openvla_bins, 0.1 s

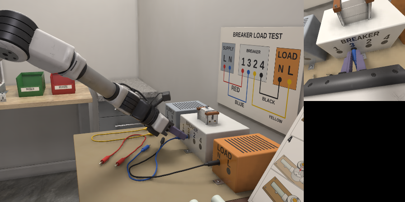R 98 113 935, 78 50 37, 29 24 -93, 11. Camera 401, -1 -97 -25

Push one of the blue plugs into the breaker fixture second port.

131 128 128 128 128 128 0
